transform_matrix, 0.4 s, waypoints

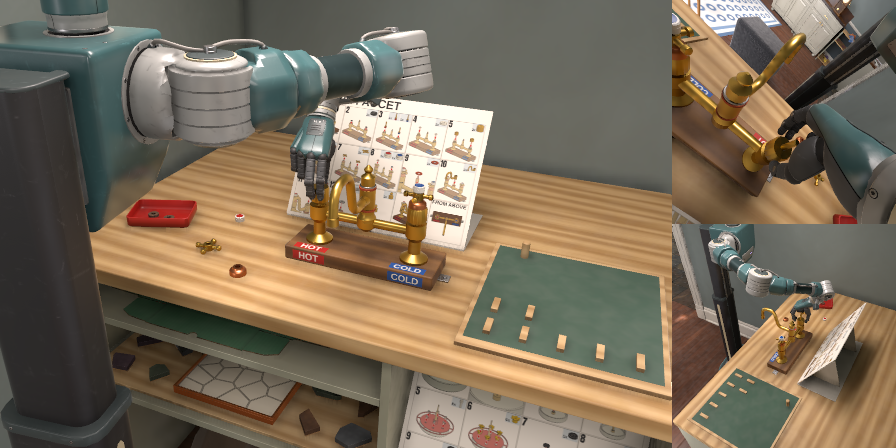R 494 -183 1005, -1 1 -100, -100 -2 1, 42, tips 15 18 124, 24 75 126, 6 75 125, -10 40 66, -21 39 60. Base. Camera -636 -498 1512, 87 22 -45, 25 -97 2
matrix: 0.022 -1.000 -0.014 0.494 -1.000 -0.022 0.008 -0.183 -0.008 0.013 -1.000 1.005; gripper: 0.042; thumb: 0.015 0.018 0.124; index: 0.024 0.075 0.126; middle: 0.006 0.075 0.125; ring: -0.010 0.040 0.066; little: -0.021 0.039 0.060
base: 0.000 0.000 0.000

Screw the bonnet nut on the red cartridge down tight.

matrix: 0.055 -0.998 -0.007 0.495 -0.998 -0.055 -0.007 -0.185 0.006 0.008 -1.000 1.006; gripper: 0.040; thumb: 0.015 0.020 0.124; index: 0.024 0.073 0.126; middle: 0.006 0.074 0.125; little: -0.021 0.040 0.060
